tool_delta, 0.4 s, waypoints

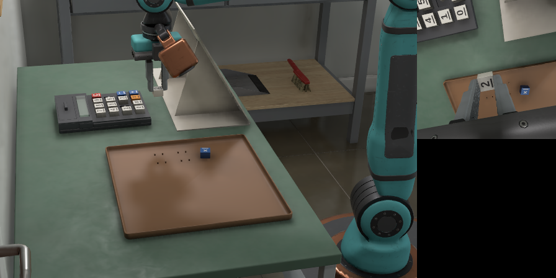R -107 646 1504, 0 100 0, 96 0 27, 22. Base. Camera 791, 1 46 89, 100 -2 0

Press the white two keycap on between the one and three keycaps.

R580459547500501499478 B500500500
